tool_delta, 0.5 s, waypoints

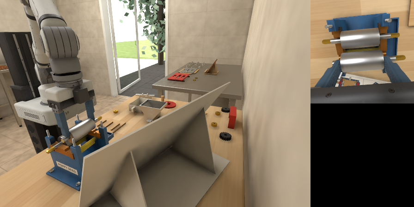R -228 239 414, 0 100 0, 44 0 90, 80. Base. Camera 1245, -1 39 92, 100 2 0

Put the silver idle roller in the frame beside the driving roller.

R500500531499499500490
